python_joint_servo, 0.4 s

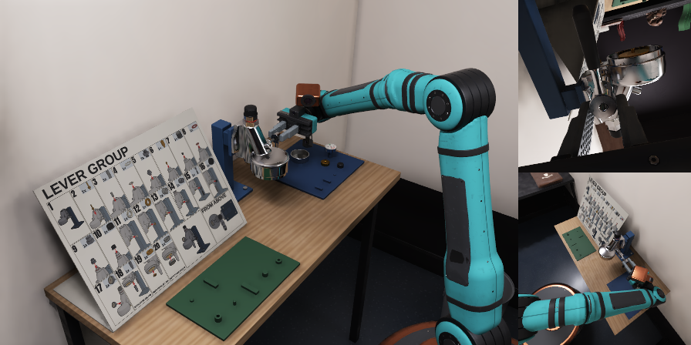R joints 4 14 105 78 111 -121, 674 164 175, -34 94 0, -94 -34 0, 27. Base. Camera -399 919 906, 70 -45 -55, -55 -84 -1
arm.servo_j([0.066, 0.243, 1.836, 1.361, 1.931, -2.120])
arm.gripper.move(0.027)
base.move(0.000, 0.000, 0.000)

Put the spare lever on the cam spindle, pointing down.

arm.servo_j([0.054, 0.238, 1.843, 1.367, 1.920, -2.118])
arm.gripper.move(0.001)
